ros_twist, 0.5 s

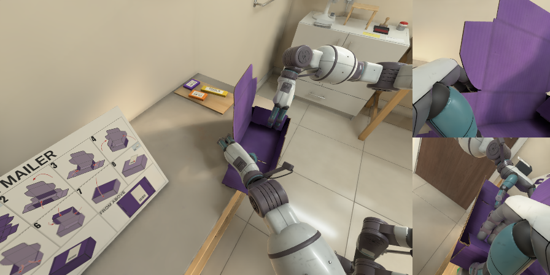R 687 -104 852, 1 3 -100, -10 99 3, 45, tips 22 31 153, 30 93 154, 6 99 155. L 742 115 839, 28 -77 -57, -94 -9 -34, 92, tips 23 -2 153, 30 -115 155, 6 -114 155. Base. Camera 581 588 1416, 38 -56 -74, -82 -58 2

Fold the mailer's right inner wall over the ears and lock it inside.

right_twist: {linear: {x: 0.000, y: 0.000, z: 0.000}, angular: {x: 0.00, y: 0.00, z: 0.00}}
right_gripper: {position: 0.029}
right_thumb: {thumb_x: 0.000, thumb_y: 0.000, thumb_z: 0.000}
right_index: {index_x: 0.000, index_y: 0.000, index_z: 0.000}
right_middle: {middle_x: 0.000, middle_y: 0.000, middle_z: 0.000}
left_twist: {linear: {x: -0.008, y: 0.054, z: 0.010}, angular: {x: -0.18, y: 0.44, z: -0.27}}
left_gripper: {position: 0.119}
left_thumb: {thumb_x: 0.000, thumb_y: 0.042, thumb_z: -0.014}
left_index: {index_x: 0.001, index_y: -0.031, index_z: -0.008}
left_middle: {middle_x: 0.000, middle_y: -0.035, middle_z: -0.005}
cmd_vel: {linear: {x: 0.000, y: 0.000}, angular: {z: 0.000}}
